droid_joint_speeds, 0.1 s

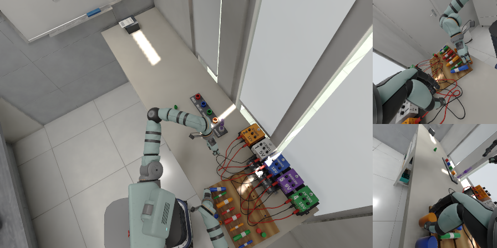R joints 87 33 -68 120 82 -75 53, 384 91 39, 0 0 -100, 27 96 0, 19, tips 13 22 104, 18 53 106, 3 54 105. L joints 63 104 -27 112 151 -81 -5, 458 301 221, 0 0 -100, -50 87 0, 20, tips 12 -23 104, 18 -55 105, 3 -56 105. Torso joints 141. Base. Camera 358 -124 1509, -1 43 -90, 99 -14 -8

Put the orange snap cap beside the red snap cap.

[0.25, 0.11, 0.13, 0.04, 0.34, -0.07, 0.03, 0.95, -0.009, -0.021, 0.003, -0.002, 0.012, -0.001, 0.000, 0.000, 0.000, 0.00, 0.00, 0.00, 0.00, 0.00, 0.00, 0.00, 0.75, 0.000, 0.000, 0.000, 0.000, 0.000, 0.000, 0.000, 0.000, 0.000, 0.000, 0.000, 0.000, 0.00]
